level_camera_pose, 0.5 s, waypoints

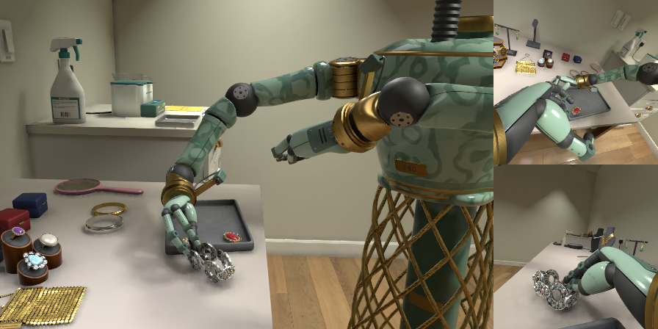R -79 300 618, 47 64 -61, -43 -45 -79, 0, tips 10 36 104, 20 37 104, 3 47 106. L 97 140 627, 8 46 88, 96 -26 5, 39, tips 13 -4 96, 13 -75 97, 5 -36 63. Camera 340, 1 25 97, 100 -3 0
R480575405547564439457455421000t500500500i500500500m500500500 L524535407508546588596474505039t500500500i500500500m500500500

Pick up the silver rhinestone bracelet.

R480575405547564439457455421014t502490500i501515502m501507499
